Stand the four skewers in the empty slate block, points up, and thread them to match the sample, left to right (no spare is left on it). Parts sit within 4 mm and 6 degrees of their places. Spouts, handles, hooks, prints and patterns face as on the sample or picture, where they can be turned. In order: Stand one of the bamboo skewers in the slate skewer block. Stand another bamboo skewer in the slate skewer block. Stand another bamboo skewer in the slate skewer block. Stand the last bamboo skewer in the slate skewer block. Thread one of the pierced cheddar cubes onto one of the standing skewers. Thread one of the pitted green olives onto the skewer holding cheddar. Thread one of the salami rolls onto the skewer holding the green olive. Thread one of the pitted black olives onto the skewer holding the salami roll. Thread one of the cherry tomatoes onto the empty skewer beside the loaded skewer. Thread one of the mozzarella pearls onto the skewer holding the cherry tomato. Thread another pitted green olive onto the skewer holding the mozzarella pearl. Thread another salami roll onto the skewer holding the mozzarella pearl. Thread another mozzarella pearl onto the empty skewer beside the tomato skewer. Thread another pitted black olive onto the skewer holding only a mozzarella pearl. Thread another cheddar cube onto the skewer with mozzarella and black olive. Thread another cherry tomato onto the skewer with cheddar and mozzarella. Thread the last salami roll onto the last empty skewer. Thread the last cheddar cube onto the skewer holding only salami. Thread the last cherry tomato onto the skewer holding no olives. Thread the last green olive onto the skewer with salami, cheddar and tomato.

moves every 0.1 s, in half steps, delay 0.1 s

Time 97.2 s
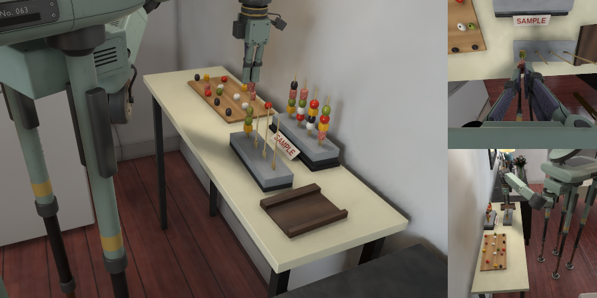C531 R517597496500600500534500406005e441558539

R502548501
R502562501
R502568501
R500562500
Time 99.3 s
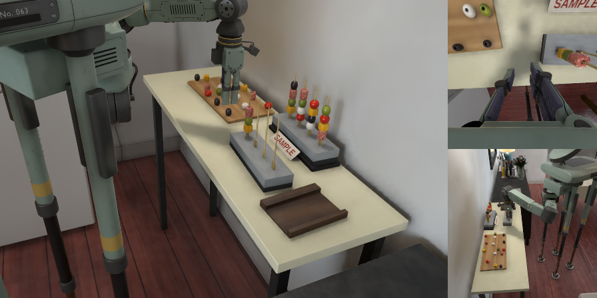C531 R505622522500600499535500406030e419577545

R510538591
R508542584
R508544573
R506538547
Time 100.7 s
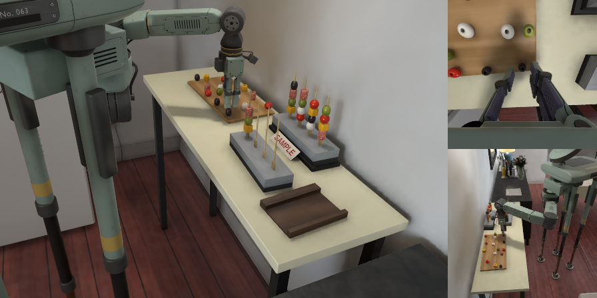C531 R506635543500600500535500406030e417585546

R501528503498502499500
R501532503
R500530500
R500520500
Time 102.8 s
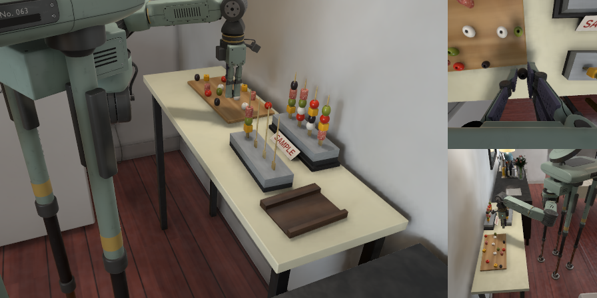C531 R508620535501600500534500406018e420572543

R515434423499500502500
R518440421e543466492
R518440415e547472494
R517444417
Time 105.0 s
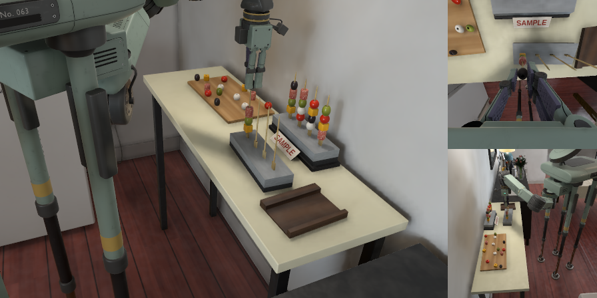C531 R519601497500600500534500406018e442561540

R500506500
hold
R500496500
R496486499
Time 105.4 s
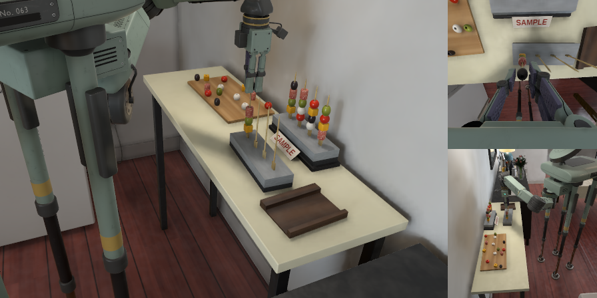C531 R519602497500600500534500406025e442561540

R492474497
R492472497
R494476498
R496488499
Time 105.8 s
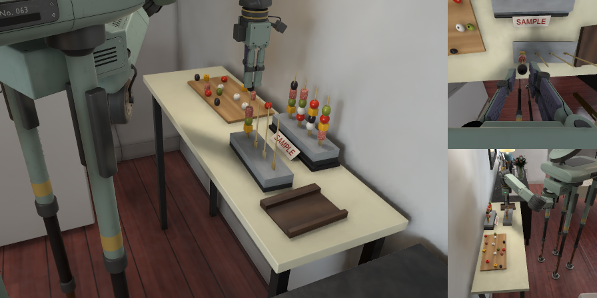C531 R517597497500600500534500406025e441559539

hold
hold
R500500500500500500483
hold
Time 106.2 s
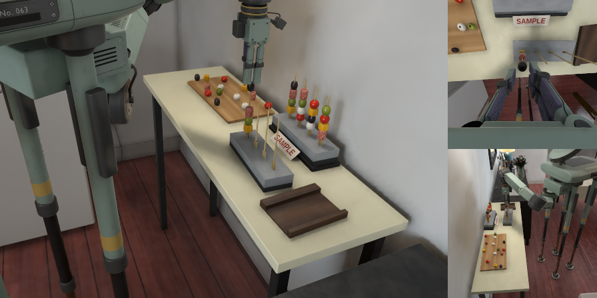C531 R517596496500600500534500406024e441559539

hold
hold
hold
hold
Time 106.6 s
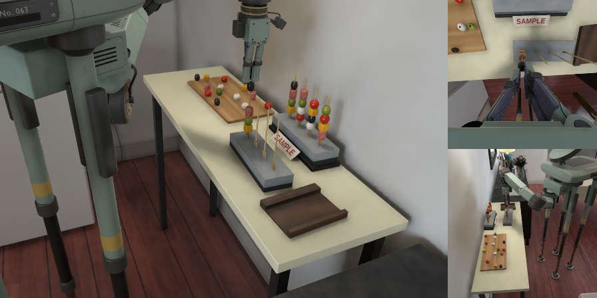C531 R517596496500600500534500406007e441559539

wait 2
R500506500
R500514500
R500524500
R502532501
R504544501
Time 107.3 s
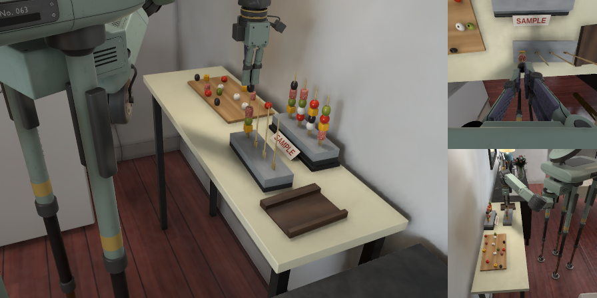C531 R517599496500600500534500406007e441561540

R504552501
R500544500
R500528500
R500514500
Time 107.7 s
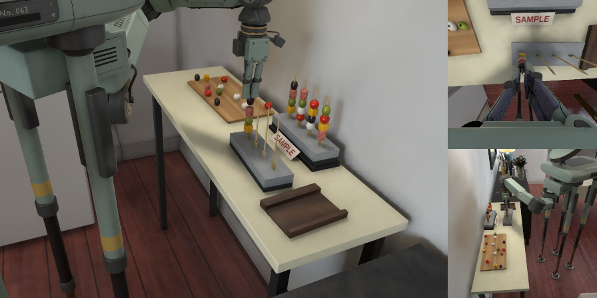C531 R518609497500600500534500406007e441564542

hold
hold
hold
R500496500500500500509
R502492501
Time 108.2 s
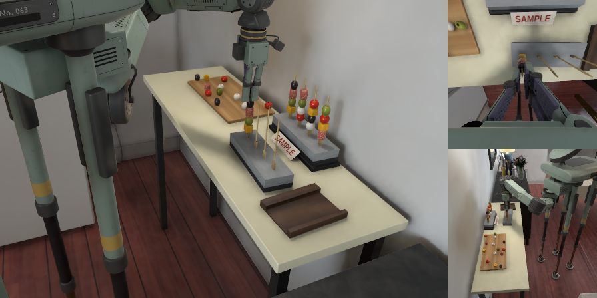C531 R518609497500600500534500406007e441564542

R513484505
R528478510
R549484529
R558494551500500500520
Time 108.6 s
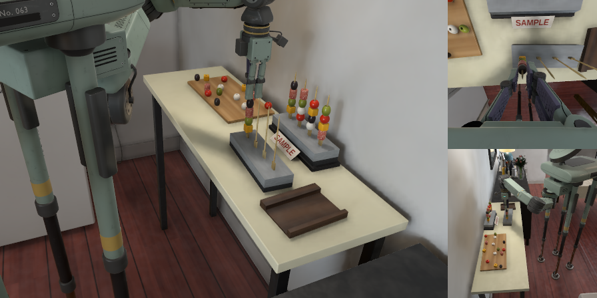C531 R522606498500600500534500406016e445563541

R536508577
R504518595
R483522606
R475522604e454532515
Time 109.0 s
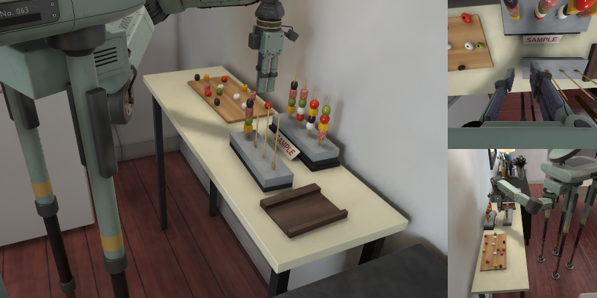C531 R527608516500600499534499406036e442567543

R475522604e455532513
R475524604e460530511
R476522602
R477522598e468504501
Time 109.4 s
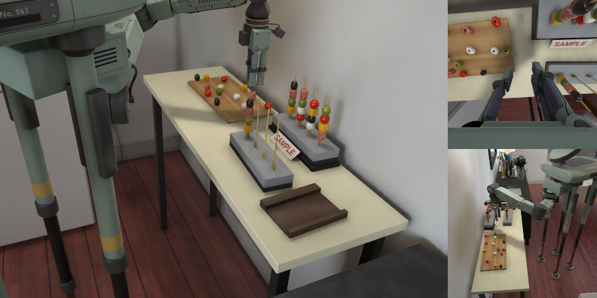C531 R522613538500600499534499406036e433574545

R476522600e470488495
R476522600
R475522604
R478522603
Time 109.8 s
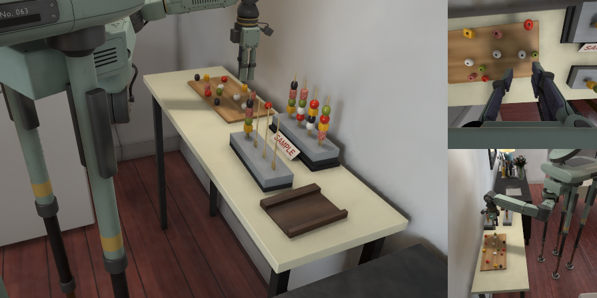C531 R516618560500600499534499406036e429574545

R478522601
R476522602
R476522600
R478522601
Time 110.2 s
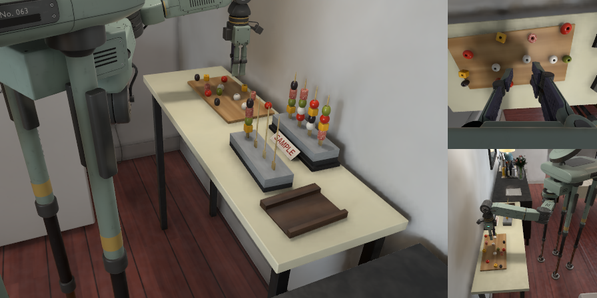C531 R511623582500600499534499406036e430578546

R479524599
R479526599
R480532595
R483536581
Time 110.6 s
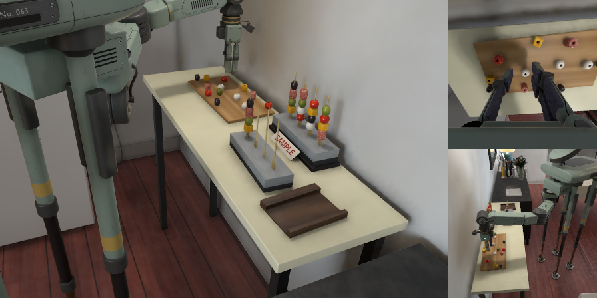C531 R505628604500600499534499406036e438582547

R489534553
R497526525
R501516509
R503508503
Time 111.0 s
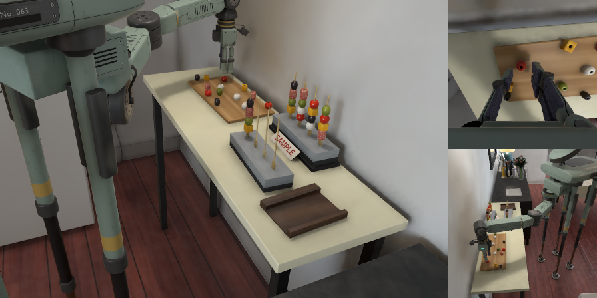C531 R503635613500600499534499406036e443585547

hold
R502500501
R500500500
hold
hold
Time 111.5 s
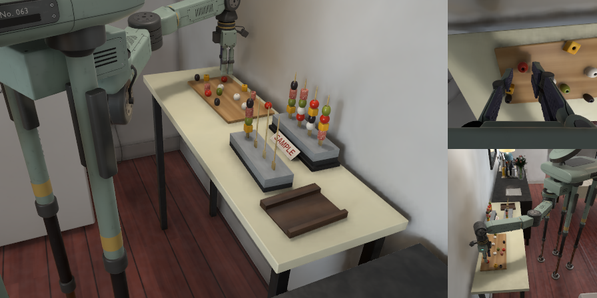C531 R503635614500600500534500406036e443585547

R500510500
R500520500
R498530499500498500500
R500530500
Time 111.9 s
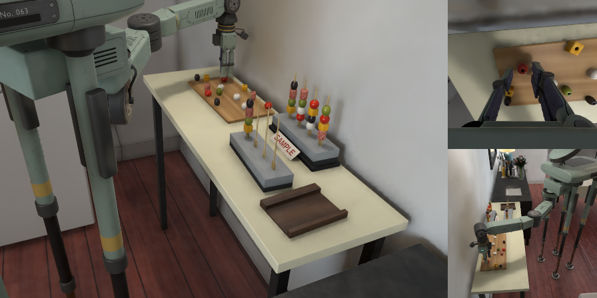C531 R503639614500600500534500406036e442587548

R500526500
R500520500
R500510500
hold
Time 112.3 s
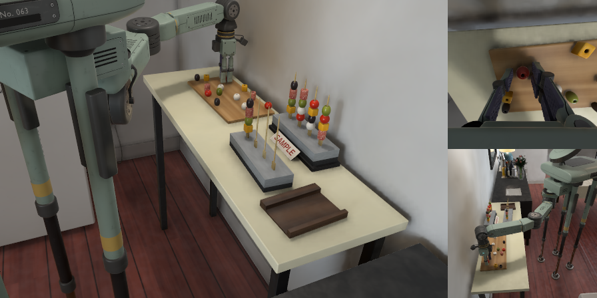C531 R503643614500600500535500406036e442589548

hold
R500500500500500500487
hold
hold
hold
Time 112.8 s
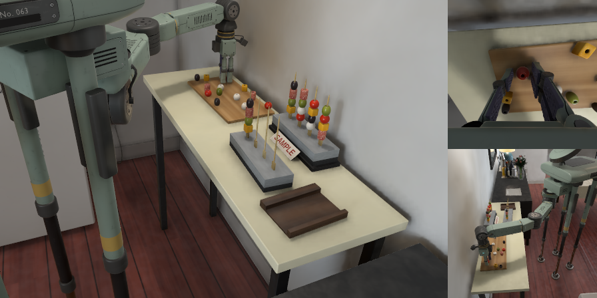C531 R503643614500600500535500406029e442589548

hold
hold
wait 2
R500484500
R497466497
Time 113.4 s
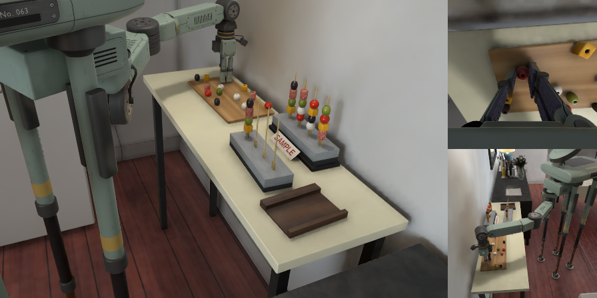C531 R503643614500600500535500406023e442589548

R490440486
R484422473
R489420447
R498434423500500500500
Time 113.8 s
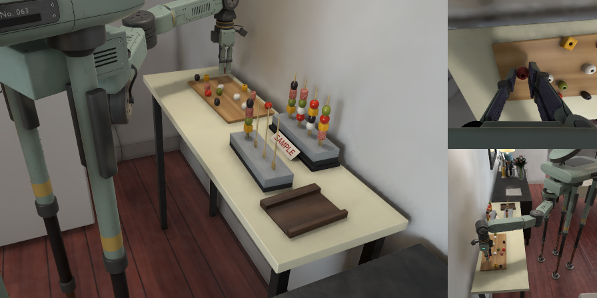C531 R501629609500600500535500406023e435581547

R506448407
R510456402
R514464397
R517468395
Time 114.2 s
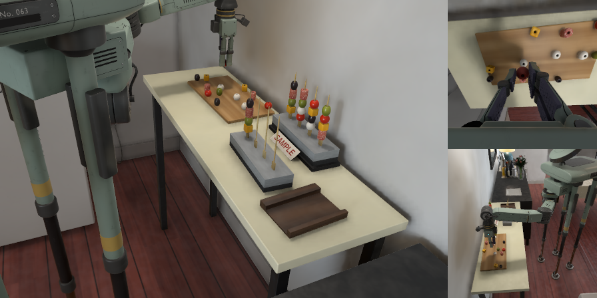C531 R503618590500600501534501406023e425575545

R517472394
R517474394
R519476394
R520476392
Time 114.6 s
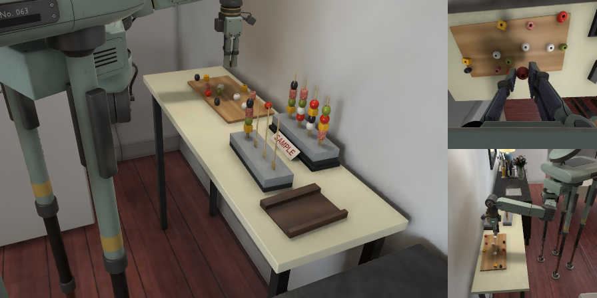C531 R506612567500600501534501406023e421570543

R517476394
R518474392e510484495
R519474394
R519476394
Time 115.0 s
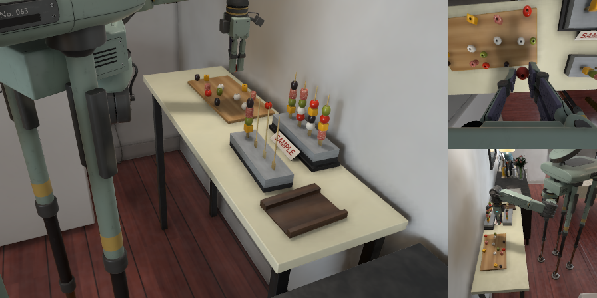C531 R510607544500600501534501406023e423565541

R520476392
R520474392
R519474394
R519476396e546486496
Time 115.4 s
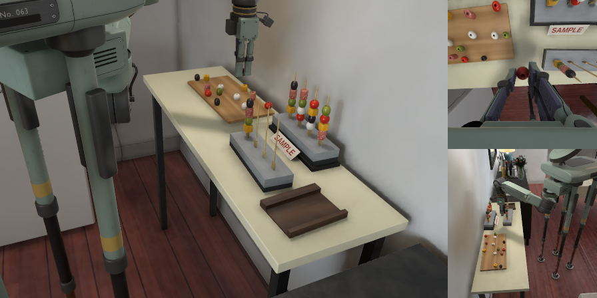C531 R514601521500600501535501406023e429558539

R519476394e558498500
R519476394e560488492
R519476401e564488489
R517476406e567496490
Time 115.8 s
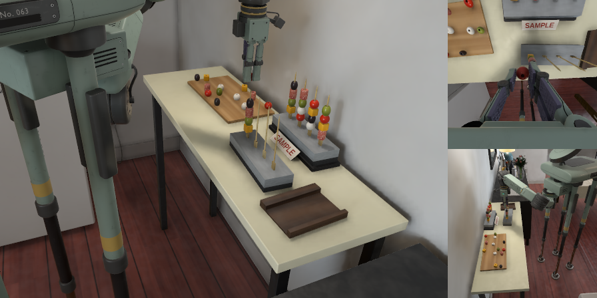C531 R519596499500600501535501406023e442556537

R513484430e550496491
R507492462
R503494480
R502498490
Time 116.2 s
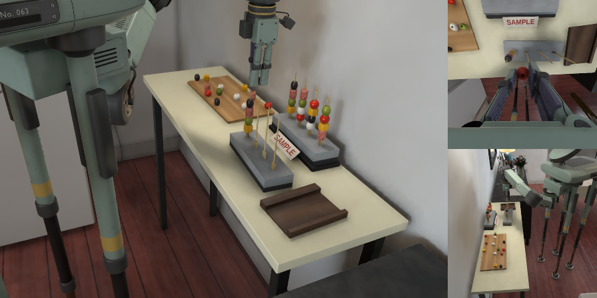C531 R521593486500600501535501406023e449554535

hold
R500500500
hold
hold
hold
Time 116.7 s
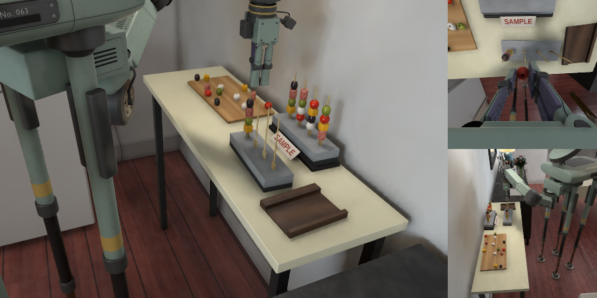C531 R521593485500600500535500406023e449554535

R504508499
R510516497
R514524497
R514528497
R508528496
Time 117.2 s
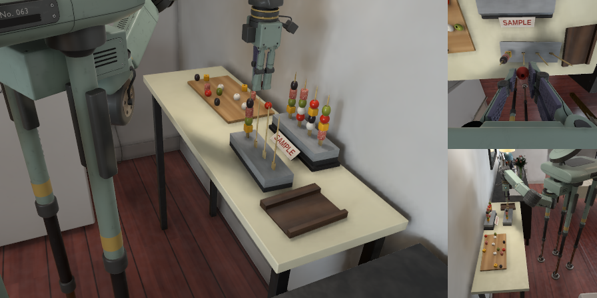C531 R523597485500600500535500406023e452555536

R503522499
R499518502
R499514502500500500507
R500508500
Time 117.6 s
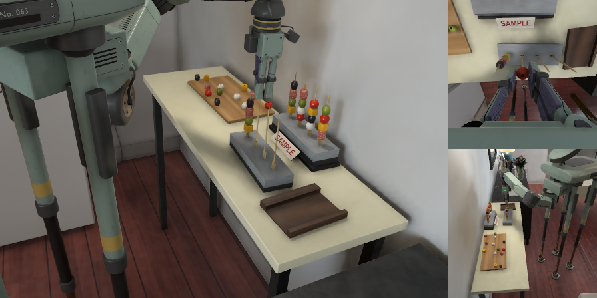C531 R524601484500600500534500406023e452557536

hold
hold
R498498499
R496488499
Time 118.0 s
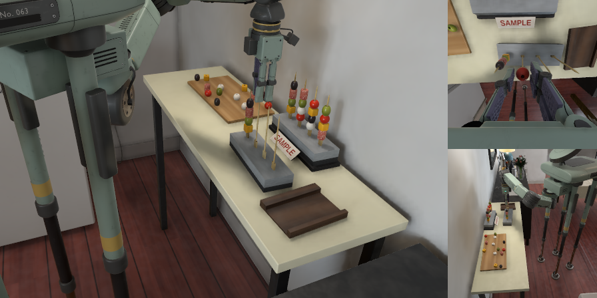C531 R524602484500600500534500406030e452557536

R494476498
R494472498
R494478498
R496488499
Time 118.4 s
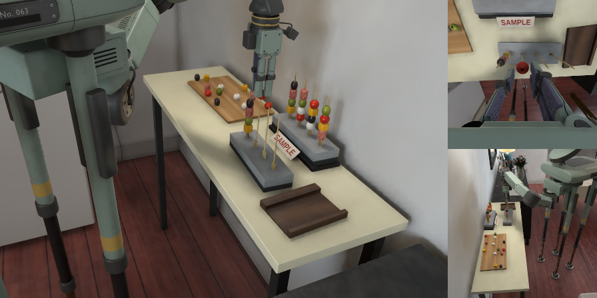C531 R523597484500600500534500406030e451555536

hold
hold
R501500498500500500478
hold
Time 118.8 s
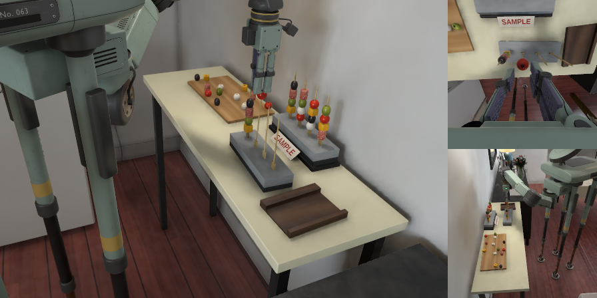C531 R522596484500600500534500406030e451555535

R500500500
hold
hold
hold
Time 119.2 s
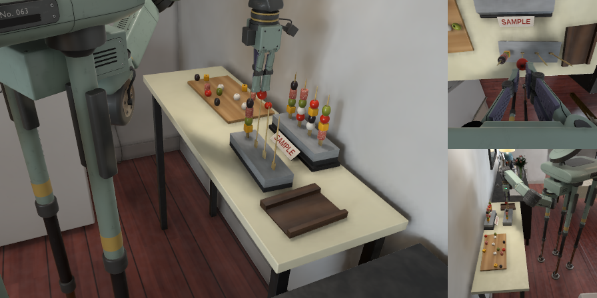C531 R522596484500600500534500406006e451555535

hold
hold
R504504501
R508510503
R506520502
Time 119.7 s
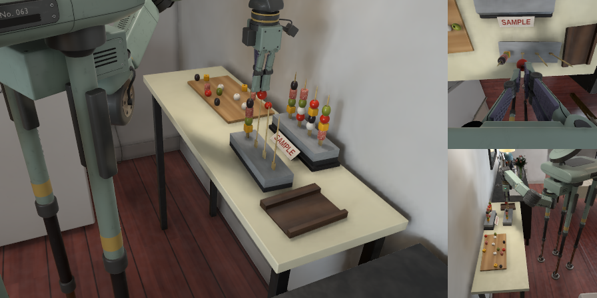C531 R523597484500600500534500406006e451555535

R500528500
R494546498
R492566497
R494582498e499538521
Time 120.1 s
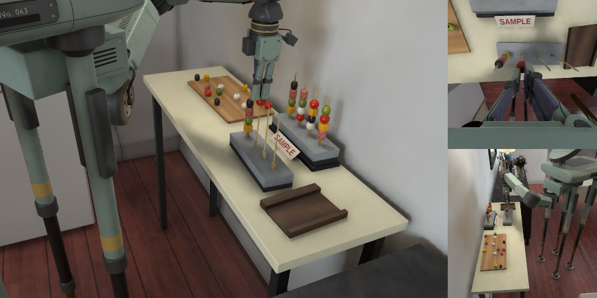C531 R523606484500600500535500406006e451558537

R497590501
R498586499
R498578499
R498558499
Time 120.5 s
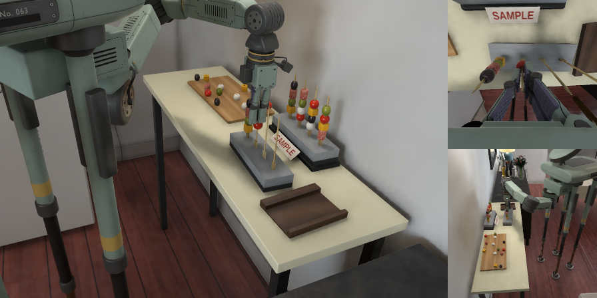C531 R522622484500600500535500406006e452565540

R500538500
R500520500
hold
hold
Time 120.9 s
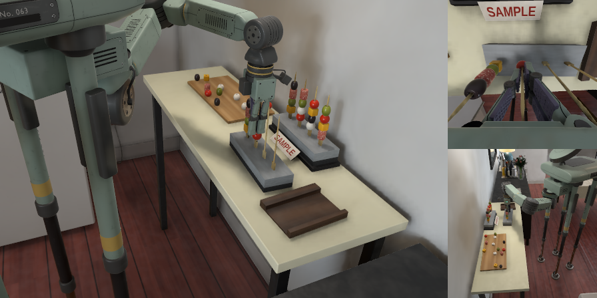C531 R522627484500600500534500406006e453567541

hold
R504492501500500500509
R513482505
R541478517
R562484533
